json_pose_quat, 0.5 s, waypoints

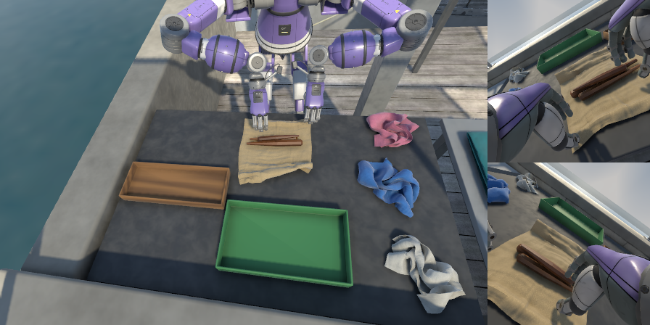R 469 -82 870, 1 5 -100, 100 0 1, 44, tips 15 18 125, 21 76 126, 4 78 125, -13 75 122. L 424 83 854, 0 -10 -99, -100 -4 0, 34, tips 15 -24 124, 21 -72 125, 4 -73 125, -13 -71 122. Base. Camera 1129 -38 1647, -52 -12 -85, -7 99 -11
{"right": {"position": [0.469, -0.082, 0.870], "rotation": [0.015, -0.707, -0.707, -0.020], "gripper": 0.044, "thumb": [0.015, 0.018, 0.125], "index": [0.021, 0.076, 0.126], "middle": [0.004, 0.078, 0.125], "ring": [-0.013, 0.075, 0.122]}, "left": {"position": [0.424, 0.083, 0.854], "rotation": [0.036, 0.721, -0.691, 0.037], "gripper": 0.034, "thumb": [0.015, -0.024, 0.124], "index": [0.021, -0.072, 0.125], "middle": [0.004, -0.073, 0.125], "ring": [-0.013, -0.071, 0.122]}, "base": [0.000, 0.000, 0.000]}

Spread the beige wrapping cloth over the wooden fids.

{"right": {"position": [0.425, -0.112, 0.849], "rotation": [0.017, -0.722, -0.691, -0.019], "gripper": 0.028, "thumb": [0.015, 0.026, 0.125], "index": [0.021, 0.067, 0.126], "middle": [0.004, 0.069, 0.125], "ring": [-0.013, 0.068, 0.122]}, "left": {"position": [0.426, 0.059, 0.843], "rotation": [0.018, 0.726, -0.688, 0.021], "gripper": 0.027, "thumb": [0.015, -0.027, 0.124], "index": [0.021, -0.068, 0.125], "middle": [0.004, -0.070, 0.125], "ring": [-0.013, -0.068, 0.122]}}
